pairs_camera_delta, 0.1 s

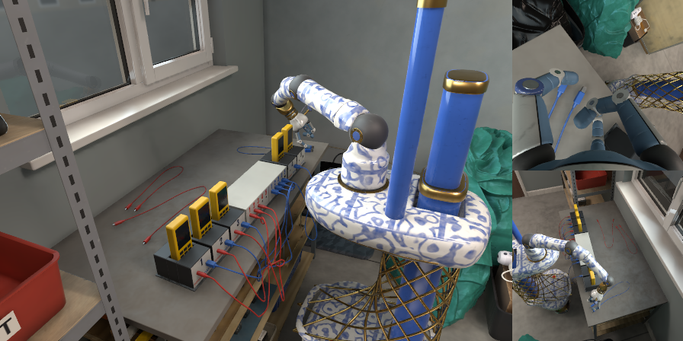R 273 -149 1698, 67 68 30, 1 39 -92, 54, tips 0 -39 139, -18 -10 95, -39 23 147. Base. Camera 1501, -4 -88 -47

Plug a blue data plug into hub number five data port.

position x=-1 y=+0 z=+0 grip=-1 thumb thumb_x=+0 thumb_y=+0 thumb_z=+0 index index_x=+0 index_y=+0 index_z=-1 middle middle_x=+0 middle_y=+0 middle_z=+0 | base forward=+16 left=+0 turn_left=+0.0
